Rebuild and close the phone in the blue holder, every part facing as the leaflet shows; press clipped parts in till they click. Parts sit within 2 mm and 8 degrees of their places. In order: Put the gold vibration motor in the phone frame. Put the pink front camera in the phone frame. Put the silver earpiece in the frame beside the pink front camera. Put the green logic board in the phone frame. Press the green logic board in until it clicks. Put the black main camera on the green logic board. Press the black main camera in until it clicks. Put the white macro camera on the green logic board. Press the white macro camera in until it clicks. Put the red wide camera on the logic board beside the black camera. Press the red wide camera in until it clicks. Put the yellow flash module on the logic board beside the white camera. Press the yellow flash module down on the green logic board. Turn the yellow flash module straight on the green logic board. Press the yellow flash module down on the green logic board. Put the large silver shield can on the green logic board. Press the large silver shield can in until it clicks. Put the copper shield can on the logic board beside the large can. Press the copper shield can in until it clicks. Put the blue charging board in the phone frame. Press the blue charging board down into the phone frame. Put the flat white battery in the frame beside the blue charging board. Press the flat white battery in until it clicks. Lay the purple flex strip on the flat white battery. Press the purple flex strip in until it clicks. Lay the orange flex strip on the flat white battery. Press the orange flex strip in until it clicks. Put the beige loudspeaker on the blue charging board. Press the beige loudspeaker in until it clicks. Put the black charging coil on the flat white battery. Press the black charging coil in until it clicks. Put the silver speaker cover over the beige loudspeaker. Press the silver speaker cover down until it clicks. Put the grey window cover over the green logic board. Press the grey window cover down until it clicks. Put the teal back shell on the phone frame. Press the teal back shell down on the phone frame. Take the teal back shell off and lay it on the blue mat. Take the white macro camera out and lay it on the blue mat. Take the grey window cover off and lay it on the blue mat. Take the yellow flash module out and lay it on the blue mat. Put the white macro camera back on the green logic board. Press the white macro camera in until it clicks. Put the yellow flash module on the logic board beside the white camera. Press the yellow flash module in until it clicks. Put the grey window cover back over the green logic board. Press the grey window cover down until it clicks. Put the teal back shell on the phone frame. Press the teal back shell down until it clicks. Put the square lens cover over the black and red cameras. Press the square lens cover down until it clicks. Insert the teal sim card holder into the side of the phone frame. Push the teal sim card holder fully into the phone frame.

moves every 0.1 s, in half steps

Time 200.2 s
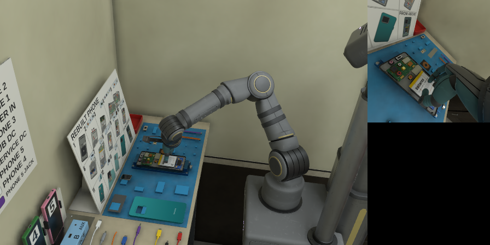C534 R490718509489599489515512598009t514524591i515555592m505536563e563649519

R499506496494500506500t500495499i501495499m500500499
R499508497496500505500t500498500i500499500
R501508498t501501500
R500508500t500503499i500499499
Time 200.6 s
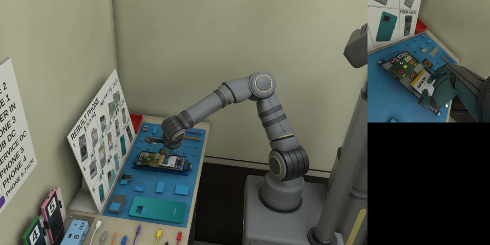C534 R490720509486598487514515598010t514522591i515553592m505536562e564649520

Rt500501500i499500500
Ri500499500
R500500500t500502499i500498499m500500499
Rt500501500i500499500m500500501
Rt500502500i500501500m500500501
R500500500499498502500
R500506500499496502500e501506509
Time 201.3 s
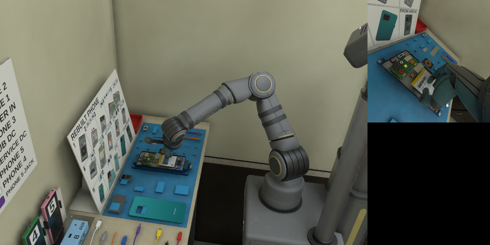C534 R490720509486598487514515598007t514525590i515552591m505536563e564649520

R500514500500494500500
R500518500
R500516500
R500518500
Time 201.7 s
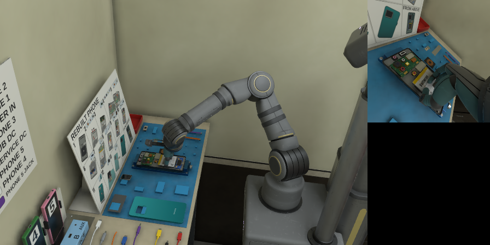C534 R490723508486598487511515598006t514526590i515553591m505536563e563650521

R500522500
R501526498
R499530496
R499528496
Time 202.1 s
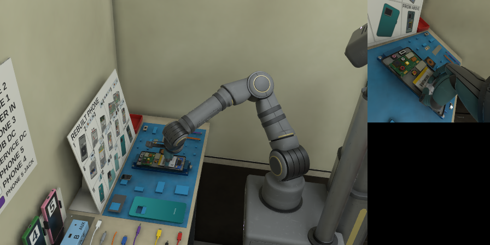C534 R490724509485598489511513598006t514526590i516551588m505536563e563650521

R499528496i499502504
Rt501504499i500499502m500500499
R499526496t501510496i501494499m500500497
R499516497t502516492i502489496
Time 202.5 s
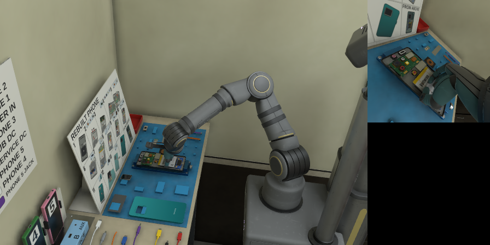C534 R490724509485598490511512599004t515527590i516551588m505536562e562650521

R499504496t501512494i501491497m500500497
R498492493t499492504i498504505m500500502
R497484495i498508507
R498476499i497510507m500500502
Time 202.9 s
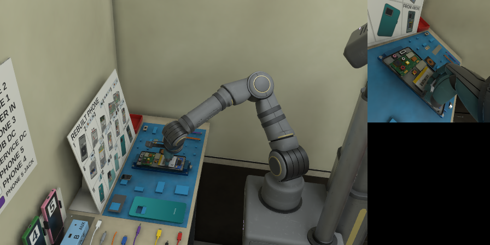C534 R490723508486598488511514598000t515531589i515550591m505536561e563650521

R499474502i499504502m500500501
R499482502i500500499
hold
hold
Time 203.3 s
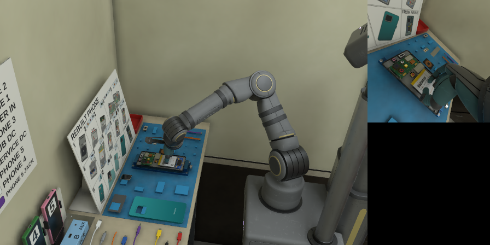C534 R490720508486598487511515598007t514526591i515554592m505536562e564649520

hold
Ri500499500
R501500503
R510500516
R519500532502502501500
R534500557504504499500
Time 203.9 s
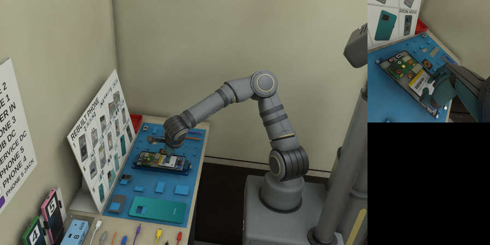C534 R491720511486598487512515598006t514526591i515553592m505536562e567648521

R547500576504504499500e556492516
R555502590506506500500e568492518
R559502595507506498500
R561504598507506498500
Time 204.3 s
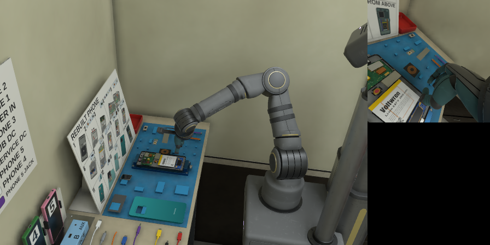C534 R501720526486599491515511598006t514526591i515553592m505536562e578647524

R560504600507506498500
R562506598507506498500
R561508598509506499500
R561510598509506499500
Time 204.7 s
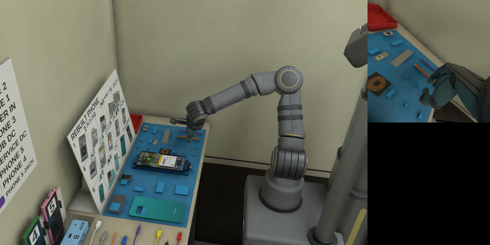C534 R512721544486599496518507598006t514526591i515553592m505536562e589646524

R557512595507508498500
R553514583507506498500e537510508
R543516569505506497500
R529516547
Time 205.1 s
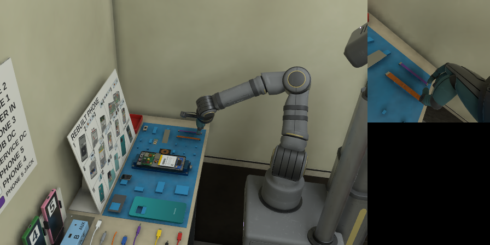C534 R521724559487599500522503598006t514526591i515553592m505536562e596647525

R516514528503502499500
R508510515
R504506508
hold
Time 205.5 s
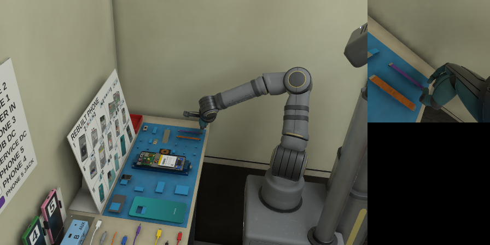C534 R524726563488599501523502597006t514526591i515553592m505536562e597648526

R499502502
hold
hold
R500500500
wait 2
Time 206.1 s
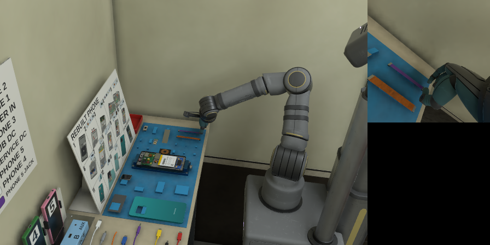C534 R524726563488599501523502597006t514526591i515553592m505536562e597648526

hold
R500508500502500501500
R500514500501498503500
R500518500
R499516502
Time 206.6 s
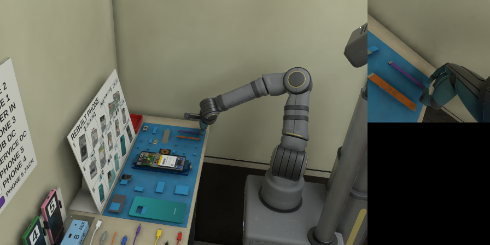C534 R524728563487599502522501597006t514526591i515553592m505536562e597649527

R499514502
R500510500
hold
R498502499
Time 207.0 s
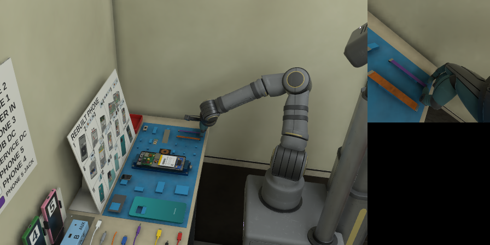C534 R524730564487599502522501598006t514526591i515553592m505536562e597649527

hold
Rt500504500i500495500
hold
Rt500504500i501495500
